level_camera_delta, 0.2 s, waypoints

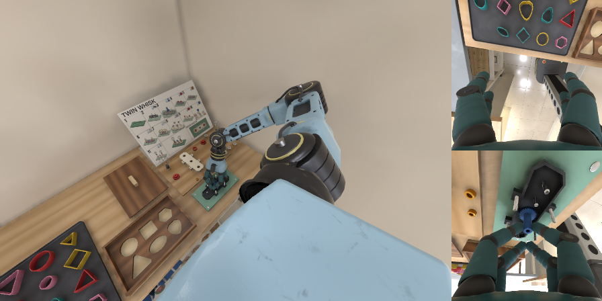R -51 629 326, -14 90 -41, 94 -1 -33, 10, tips 19 -11 131, 19 15 131, -19 6 132, -19 -7 132. L -431 401 -225, 0 100 0, 56 0 83, 112, tips 19 66 131, 19 -66 131, -19 -66 131, -19 66 131. Base. Head -56 51. Camera 689, 0 77 64, 100 0 0

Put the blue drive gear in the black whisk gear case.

R499490501500501500508t500495500i500505500m500505500r500495500 L500500500 B500500500
